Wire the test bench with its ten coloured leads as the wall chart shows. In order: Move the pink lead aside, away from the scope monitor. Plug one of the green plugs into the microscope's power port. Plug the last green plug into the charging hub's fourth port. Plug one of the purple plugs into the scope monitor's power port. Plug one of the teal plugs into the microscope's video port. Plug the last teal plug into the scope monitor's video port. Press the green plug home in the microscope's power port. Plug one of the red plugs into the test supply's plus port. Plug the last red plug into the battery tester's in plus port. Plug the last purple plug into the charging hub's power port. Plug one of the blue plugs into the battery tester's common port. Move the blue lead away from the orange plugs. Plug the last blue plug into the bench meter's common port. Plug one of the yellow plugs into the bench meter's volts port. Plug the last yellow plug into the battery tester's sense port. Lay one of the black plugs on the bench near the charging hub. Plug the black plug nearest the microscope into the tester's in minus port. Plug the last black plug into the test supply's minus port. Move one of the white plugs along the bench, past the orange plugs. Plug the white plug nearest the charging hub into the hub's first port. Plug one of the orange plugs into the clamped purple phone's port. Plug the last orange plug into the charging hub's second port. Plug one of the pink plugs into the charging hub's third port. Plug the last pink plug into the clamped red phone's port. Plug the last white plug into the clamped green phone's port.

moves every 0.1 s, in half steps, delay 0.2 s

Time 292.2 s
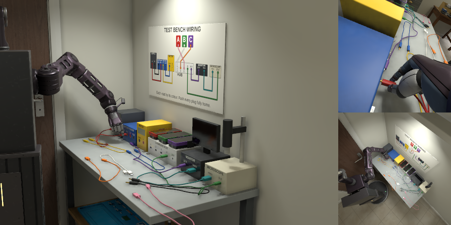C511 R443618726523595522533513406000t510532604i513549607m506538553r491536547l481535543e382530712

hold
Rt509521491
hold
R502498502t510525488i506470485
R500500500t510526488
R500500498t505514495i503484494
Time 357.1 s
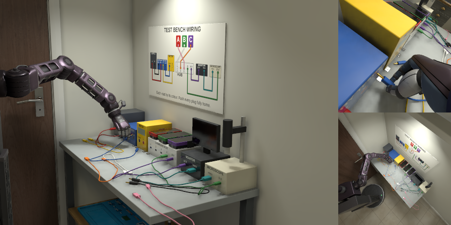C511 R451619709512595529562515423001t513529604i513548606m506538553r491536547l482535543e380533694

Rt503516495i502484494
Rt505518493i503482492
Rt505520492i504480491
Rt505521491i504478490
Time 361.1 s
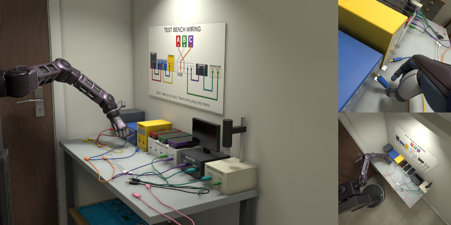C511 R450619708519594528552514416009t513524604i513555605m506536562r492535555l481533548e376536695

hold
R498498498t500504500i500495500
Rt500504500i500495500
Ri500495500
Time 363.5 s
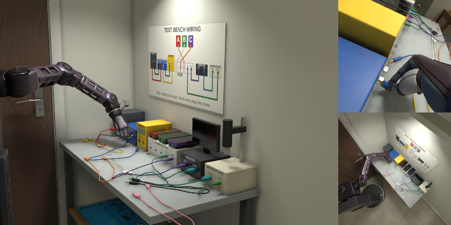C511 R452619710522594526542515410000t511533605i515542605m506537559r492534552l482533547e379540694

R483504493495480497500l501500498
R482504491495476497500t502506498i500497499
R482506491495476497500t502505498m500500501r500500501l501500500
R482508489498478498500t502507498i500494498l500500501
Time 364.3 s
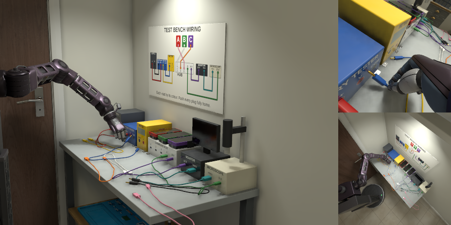C511 R446622708518595527562510422000t511535605i514542605m505537559r492534552l482533547e372537696

R491520493t507527487i505475486m500500497r499500498
R495516495t506519492i503483491r500500498l500501498
R498510498t505493503i499510503m500500498r500501498
R498504498t505498502i499504502m500499500r500501500l501500500
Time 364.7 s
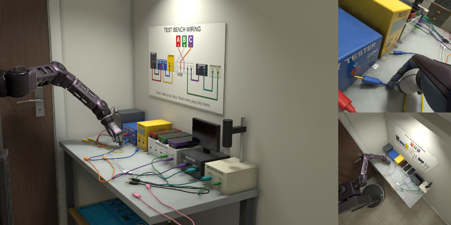C511 R444626707519595526563509423000t507543602i516533602m505537556r491535550l482534545e370540696

Rt506507498i501494497m500499501r500500501l500499501
Rt507516493i503485491m500499500l500500501
Rt508520490i504481488m500500499r500500499l500500499
Ri504483489m500500498l500501499
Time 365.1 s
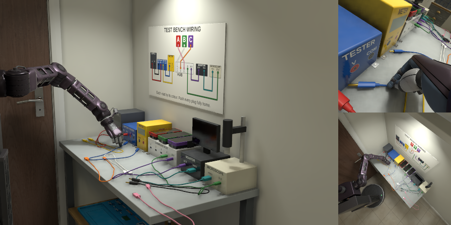C511 R444627707519595526563509423000t507544602i516534602m505538556r492535549l482534544e371541696

Rm500500498r500501498l500501499
Rl500501499
Ri503486490
hold
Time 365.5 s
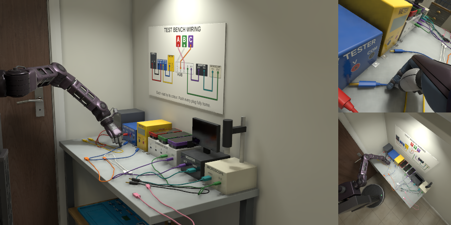C511 R443627707519595526563509423000t507546601i516530600m505539555r492535548l482535544e370541697

hold
Rt508518491
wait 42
R499500496i502489492m500499499
R499498494t507510495i501496497m500499500r500500501l500499501
Rt506492501i498513504m500498504r500500503l500499502
R499498496t505479504i496525506r500499505l501497505
Rt505477503i496525505m500497505l501498505
R500496498t505479504m500499504
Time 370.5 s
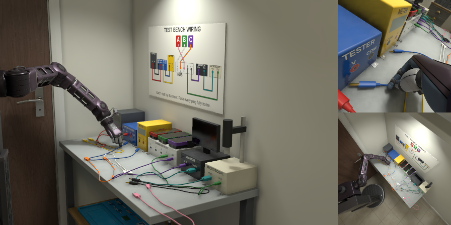C511 R444627707519595526563509423000t507545601i516531600m505539556r492536548l481535544e370540697

R500486498m500500502r500500502l500500502
R500472498500498500500m500500502
R498464502500490498500m500500501r500500502l500500501
R501466504497480496500i500501500
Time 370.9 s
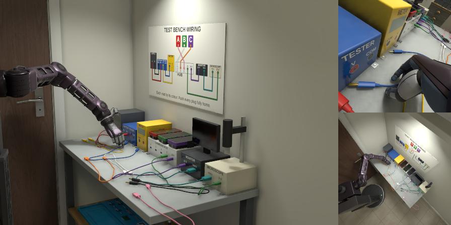C511 R444626706519595526563509423010t512523604i513555605m505537561r492535553l482532549e371540696

R501474506497470496500r500499501
R503482508497464496500
R504488510495462495500r500499501
R504488510495460493500
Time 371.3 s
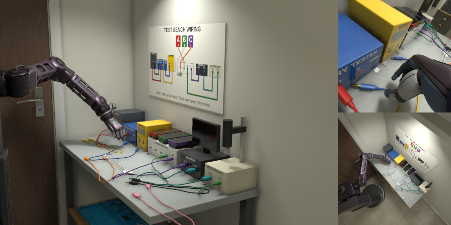C511 R444620708517595527573507432012t512522604i513556605m505537562r492535555l482532550e370533696

R504488510497462494500
R503490508499466494500
R500494502499480496500
R498496500500492498500
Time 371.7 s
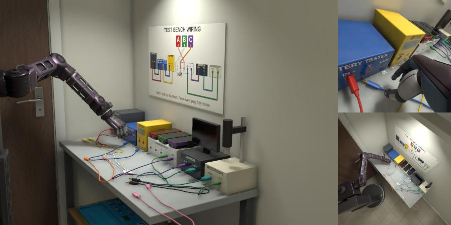C511 R445618710512595528589502454012t512521604i513556605m505537562r492534556l482532550e371529695

hold
hold
hold
R506518513500504500500t500503500i500498500
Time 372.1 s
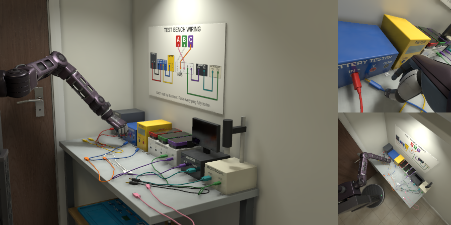C511 R445617711511595529593500463012t512522604i513556605m505537562r492534556l482532550e371528695

R513538528500506500500t501508498i501493498m500500498r500500498l500501499
R513544526500506500500t500503500i500498500m500500499r499500500l501500500
R506538513t500498501i500502501m500500501r500500501
R500528502t500496501m500500501r500500501l500500501
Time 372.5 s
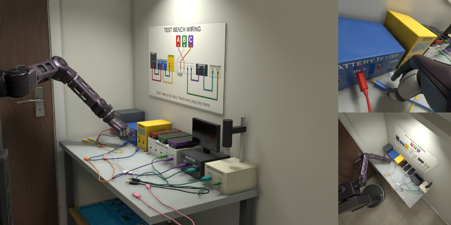C511 R447622714512595528592500460006t513526604i513552604m505537561r492534555l482533549e372533696

R498520498
R498512498
hold
hold
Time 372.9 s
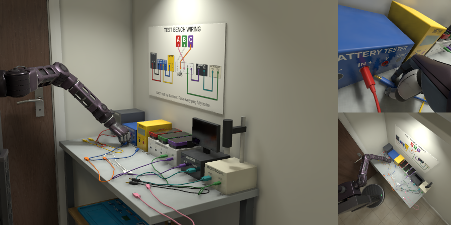C511 R447627715512595528591500460010t513523604i513556606m505537562r492534556l482533550e373541696

Rt500505500i500494500
hold
Ri500494500
Rt499505500i500492499
Ri501491499
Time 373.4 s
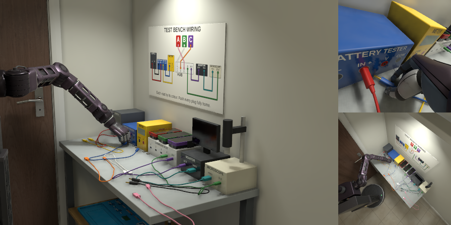C511 R448627715513595528591500459006t513526605i513554606m505537562r492534556l482533550e373541696

R496506501t500504500i501491499
Rt501502499i501494498
Rt500506498i501490497m500500499r500500499l500500499
Rt501511496i502486495m500500497r500500497l501500498
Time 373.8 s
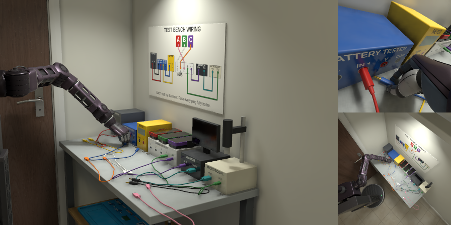C511 R448627715513595528591500459001t513529605i513551607m505537562r492534556l482533550e373541696

Rt501513495i502485494
Rm500500497l501500498
Rt501512496m500500497r500500498l501500498
Rr500500498
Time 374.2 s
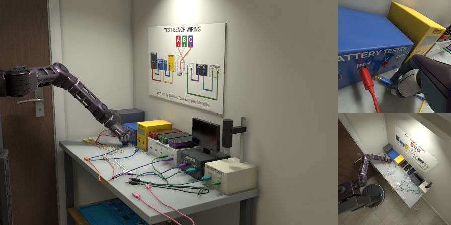C511 R448627715513595528591500459000t513531604i513549606m505537560r492534554l482533549e373541696

Rm500500497r500500498l500500498
hold
Rm500500498r500500498l500500498
Rt502517494i504480492m500500498r500500498
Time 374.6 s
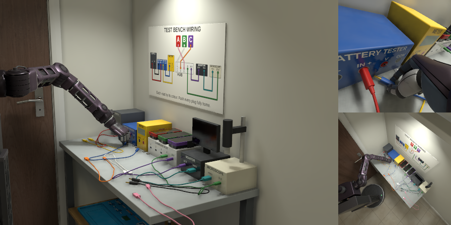C511 R448627715513595528591500459000t513531604i513549606m505537556r492533551l483533546e373541696

Rt502520492i504477490l500501498
R495500497500506502500m500501498r500501498
R492492491503516504500
R492484487503522504500l500501499
R493476483503524506500t503514495i502483493r500501499
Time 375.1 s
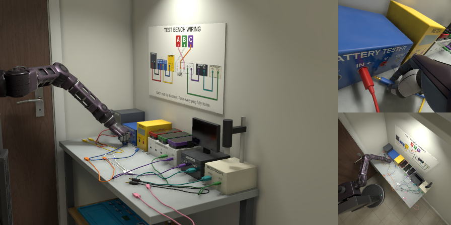C511 R448627715513595528591500458000t512531604i514549606m506537554r492534549l482534544e373541696

R495476483503526506500t503509497i501488496
R497482482503528506500r499501499
R498488486503526504500r499501500
R498490488503526504500i500488496
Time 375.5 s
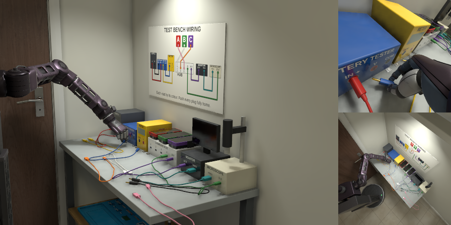C511 R447624712514595528582504443000t512531604i516549606m506538553r492535547l482535543e372537696

R498490488503526504500
R500490486505526503500
R500490486505526503500
R498490488505526503500
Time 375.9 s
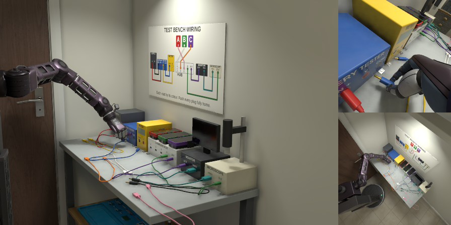C511 R447622710517595527568508427001t513530604i513549606m506538553r491536547l482535543e372536696

R498490488505526503500
R500490486505526503500
R500492490503520504500
hold
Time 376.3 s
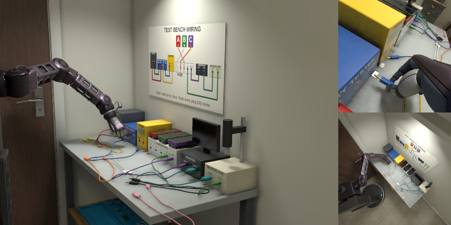C511 R447620707520594526553512416001t513530604i513549606m506538553r491536547l482535543e373536696

R498498498
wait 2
R502498500500498500500
R507496503500494500500
R509496505500492502500
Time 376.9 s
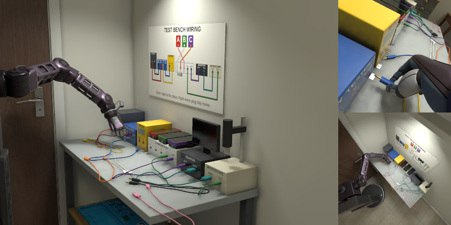C511 R447619706520594526548513413001t513530604i513549606m506538553r491536547l482535543e374535695

R509496505502494502500
hold
R500498500500498500500
hold
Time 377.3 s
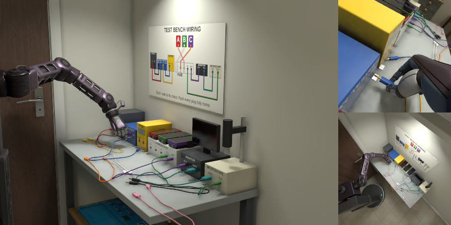C511 R449619708518595527551514415001t513530604i513549606m506538553r491536547l482535543e376535695

hold
hold
R502500498
R506500499500500498500
R508500501
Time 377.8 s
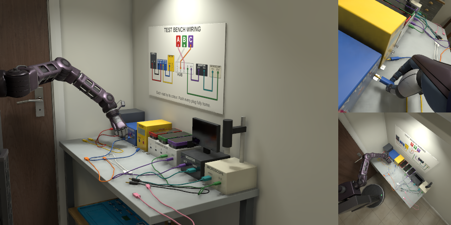C511 R449619708518595527552514416001t513530604i513549606m506538553r491536547l482535543e377535695

R507500503t500510497
hold
hold
hold
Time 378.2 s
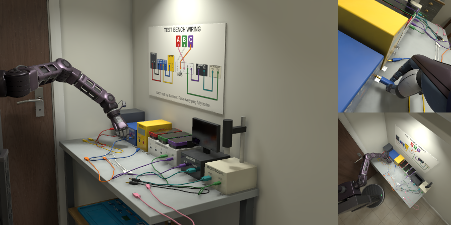C511 R450619708519595527552514416001t513530604i513549606m506538553r491536547l482535543e377536695

R502498500500502500500
R504498501500504500500
R505498503500504500500
R505498503500504500500t502513496i503486495
